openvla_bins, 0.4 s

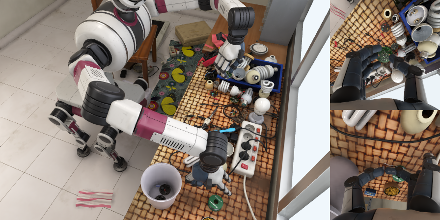R 129 254 830, 0 65 76, 100 4 -3, 1, tips 0 -12 129, 23 89 140, 0 8 131, -23 85 142. L 255 -158 1004, 0 64 77, 90 -33 28, 25, tips 0 18 144, 23 -16 145, 0 -24 147, -23 -16 145. Camera 844, 0 -64 -76

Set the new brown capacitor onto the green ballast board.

130 121 123 128 128 128 1 128 128 128 128 125 130 128 128 128 128 128 128 126 130 123 117 124 128 20 128 128 128 128 128 128 128 128 128 128 128 128
